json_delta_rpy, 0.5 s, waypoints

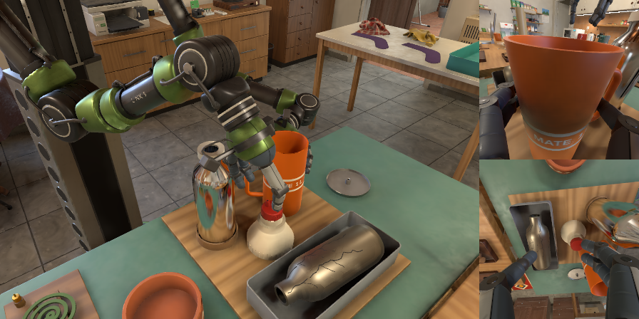R 689 -77 1126, 6 19 -98, -96 27 -1, 67, tips 0 -43 146, 12 42 147, -12 42 147. L 607 155 1003, 55 -81 -19, -83 -56 0, 96, tips 0 55 145, 12 -58 146, -12 -58 146. Base. Camera 936 -453 1520, -49 64 -59, 80 60 -1

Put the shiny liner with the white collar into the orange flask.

{"right": {"position": {"x": -127.2, "y": 35.2, "z": 40.0}, "rotation": {"roll": -8.9, "pitch": 3.0, "yaw": 0.7}, "grip": 0.54, "thumb": {"thumb_x": 0.0, "thumb_y": -0.3, "thumb_z": 0.0}, "index": {"index_x": 0.0, "index_y": 0.3, "index_z": 0.0}, "middle": {"middle_x": 0.0, "middle_y": 0.3, "middle_z": 0.0}}, "left": {"position": {"x": 0.4, "y": 0.7, "z": -0.2}, "rotation": {"roll": 0.0, "pitch": 0.1, "yaw": 0.6}, "grip": 0.64, "thumb": {"thumb_x": 0.0, "thumb_y": -27.2, "thumb_z": -1.5}, "index": {"index_x": 0.0, "index_y": 23.9, "index_z": 0.4}, "middle": {"middle_x": 0.0, "middle_y": 23.9, "middle_z": 0.4}}, "base": {"forward": -0.7, "left": 0.4, "turn_left": 0.0}}
